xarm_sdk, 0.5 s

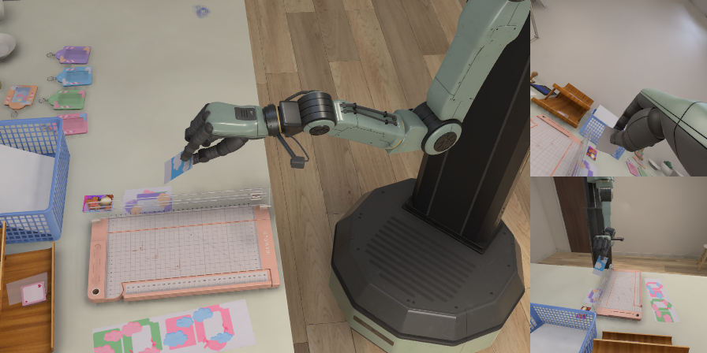R 615 -343 173, 50 -50 -71, 51 -50 71, 0, tips 19 48 149, 22 66 151, 8 53 80, -13 50 71. Camera 1242 338 1173, -51 -40 -76, -63 78 1
arm.set_servo_cartesian([615.5, -342.8, 172.9, 135.1, 0.1, 45.5])
arm.set_gripper_position(0)
arm.move_thumb(19.4, 48.3, 149.3)
arm.move_index(21.8, 66.0, 151.0)
arm.move_middle(8.0, 52.7, 80.0)
arm.move_ring(-13.4, 50.4, 70.8)

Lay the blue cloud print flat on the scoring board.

arm.set_servo_cartesian([726.4, -334.5, 157.5, 135.1, 0.0, 45.7])
arm.move_thumb(19.6, 56.1, 146.8)
arm.move_index(23.0, 56.9, 148.1)
arm.move_middle(8.0, 52.6, 80.7)
arm.move_ring(-13.3, 50.4, 70.7)
